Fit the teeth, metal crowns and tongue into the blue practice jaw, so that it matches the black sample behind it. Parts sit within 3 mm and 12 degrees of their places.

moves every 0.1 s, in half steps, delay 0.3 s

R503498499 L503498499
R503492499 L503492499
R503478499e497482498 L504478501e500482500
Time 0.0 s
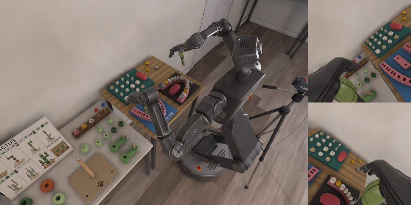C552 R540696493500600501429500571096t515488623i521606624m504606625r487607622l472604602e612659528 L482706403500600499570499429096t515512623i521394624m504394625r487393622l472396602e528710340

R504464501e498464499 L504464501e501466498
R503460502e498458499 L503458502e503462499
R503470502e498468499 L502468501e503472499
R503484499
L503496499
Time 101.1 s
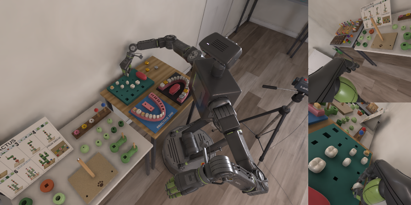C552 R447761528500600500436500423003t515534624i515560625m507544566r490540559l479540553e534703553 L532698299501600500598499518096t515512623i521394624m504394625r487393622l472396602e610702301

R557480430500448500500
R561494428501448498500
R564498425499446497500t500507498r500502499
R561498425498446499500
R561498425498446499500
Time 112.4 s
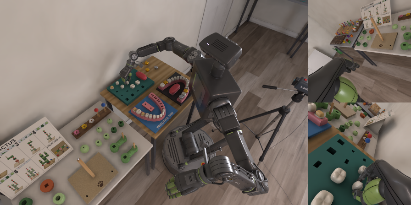C552 R448768508500600500434500425006t515533624i516564625m506544567r491540559l479539554e532707551 L532698298501600500598499518096t515512623i521394624m504394625r487393622l472396602e610702301

R535438470500458500500t500507498m500501498r499501499l500501499
R549462456500446500500
R555482451500442500500
R559494449498442499500r500501499
R562498448498440499500
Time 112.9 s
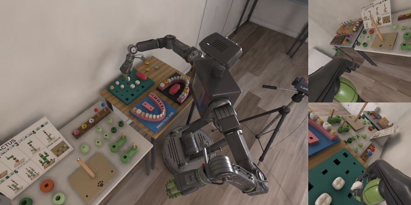C552 R453752503499600500454500411007t515533624i516564625m506544564r490541558l479541552e532703552 L532698298501600500598499518096t515512623i521394624m504394625r487393622l472396602e610702301

R559500449500440500500e482504488
R559498449501442498500
R561498447501442498500
R561500447498442499500
R559498449498442499500
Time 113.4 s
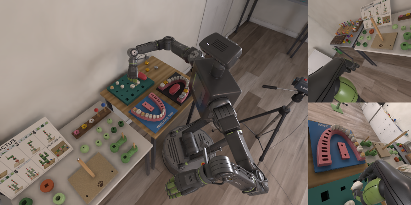C552 R469751489499600500508500400007t515533624i516564625m506545563r490542557l479541552e529705550 L532698298501600500598499518096t515512623i521394624m504394625r487393622l472396602e610702301

R561498450500442500500
R559498449500442500500
R559500449500440500500
R559498449500442500500
R559498449500442500500e461512454
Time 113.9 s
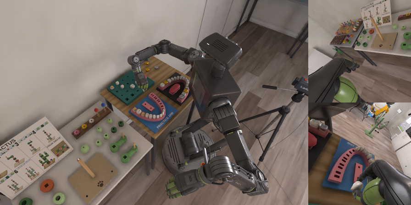C552 R486750473499600500563500422007t515533624i516564625m506545563r490542557l479541552e520709542 L532698298501600500598499518096t515512623i521394624m504394625r487393622l472396602e610702301

R561498450501442498500e460512448
R561498450501442498500e460514441
R559498449498442499500
R559500449498442499500e459502433
R561502450500444500500e455482431
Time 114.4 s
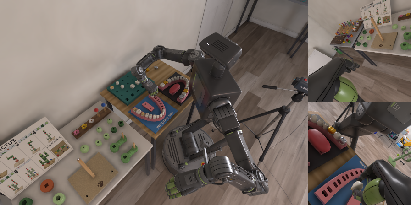C552 R501750460500600500592500462007t515533624i516564625m506545563r490542557l479541552e512713532 L532698298501600500598499518096t515512623i521394624m504394625r487393622l472396602e610702301

R560510451500448500500e459480429
R555520455498456499500e471498432
R532534474498476499500
R512540493500492500500
R502526504
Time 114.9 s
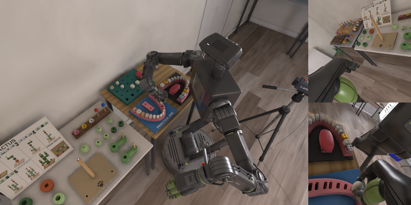C552 R516752446500600500599500513007t515533624i516564625m506545563r490542557l479541552e501712514 L532698298501600500598499518096t515512623i521394624m504394625r487393622l472396602e610702301

R501508503
hold
hold
hold
R500502500501502496500
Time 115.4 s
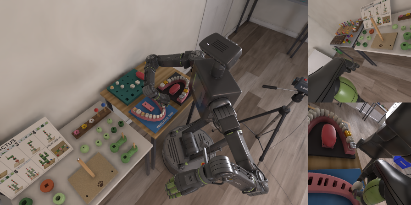C552 R519759444500600500598500520007t515533624i516564625m506545563r490542557l479541552e500715508 L532698298501600500598499518096t515512623i521394624m504394625r487393622l472396602e610702301

R499506497502502489500
R499510497501500491500
R500510500
R501510503
R501510503
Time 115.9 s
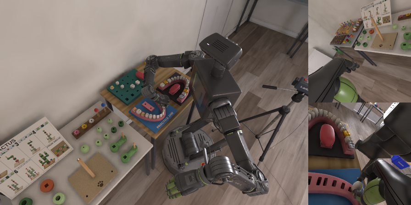C552 R519760443505600501598495519007t515533624i516564625m506545563r490542557l479541552e500716507 L532698298501600500598499518096t515512623i521394624m504394625r487393622l472396602e610702301

R501510503
R502510501
R502510501500500500500
R502510501
R501510503
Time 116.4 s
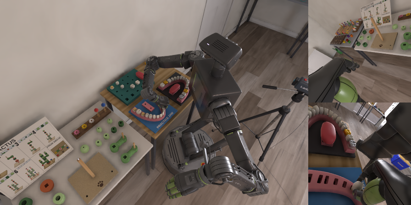C552 R519763443505600501598495519007t515533624i516564625m506545563r490542557l479541552e500718507 L532698298501600500598499518096t515512623i521394624m504394625r487393622l472396602e610702301

R501510503
R502508501
R502504501
hold
hold
